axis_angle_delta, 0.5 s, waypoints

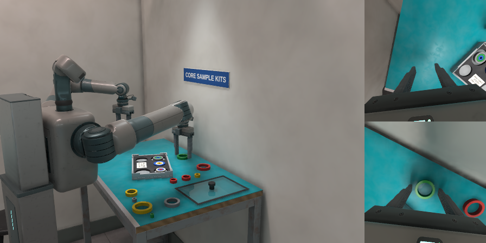R 733 55 23, 0 0 -100, 9 -100 0, 88. L 541 361 128, 0 0 -100, 26 -97 0, 64. Camera -435 -1243 612, 65 73 -22, 74 -67 -1

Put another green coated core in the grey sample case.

right position: 0.0 0.0 0.0; rotation: -0.31 -0.24 -0.92 0.3; gripper: 5.6
left position: 0.0 0.0 0.0
